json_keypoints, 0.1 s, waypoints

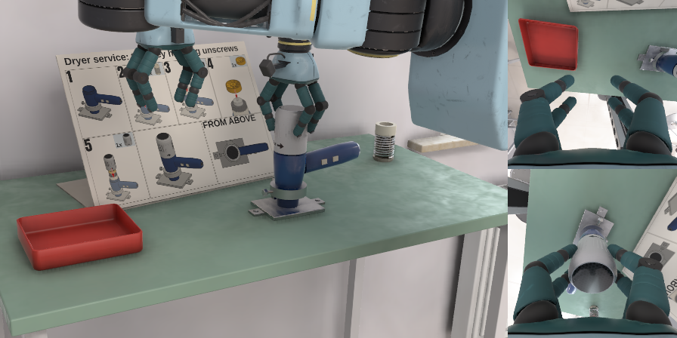R 476 41 162, 0 0 -100, 95 32 0, 39, tips 19 -27 130, 19 28 130, -19 29 131, -19 -29 130. L 474 291 236, 0 0 -100, 0 -100 0, 49, tips 19 33 131, 19 -33 131, -19 -33 131, -19 33 131. Base. Camera -477 777 477, 78 -54 -32, -56 -83 3
{"right": {"points": [475.1, 41.1, 282.0, 447.8, 31.6, 161.8, 503.4, 50.6, 162.1], "thumb": [19.2, -27.1, 129.8], "index": [18.6, 27.8, 130.3], "middle": [-18.6, 29.3, 130.6], "ring": [-18.6, -29.2, 130.4]}, "left": {"points": [474.5, 290.9, 356.2, 474.2, 256.2, 236.2, 474.2, 325.3, 236.1], "thumb": [18.6, 32.7, 131.1], "index": [18.6, -32.7, 131.3], "middle": [-18.6, -32.7, 131.3], "ring": [-18.6, 33.0, 131.1]}, "base": [0.0, 0.0, 0.000]}

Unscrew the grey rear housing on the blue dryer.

{"right": {"points": [475.8, 39.3, 284.4, 447.3, 28.7, 164.5, 503.2, 50.0, 164.3], "thumb": [19.2, -29.1, 129.9], "index": [18.6, 29.8, 130.3], "middle": [-18.6, 31.3, 130.6], "ring": [-18.6, -31.2, 130.4]}, "left": {"points": [474.1, 290.4, 356.3, 474.0, 255.6, 236.3, 473.9, 325.2, 236.3], "thumb": [18.6, 32.9, 131.1], "index": [18.6, -33.2, 131.8], "middle": [-18.6, -33.2, 131.8], "ring": [-18.6, 32.4, 131.3]}, "base": [0.2, -0.1, -0.001]}
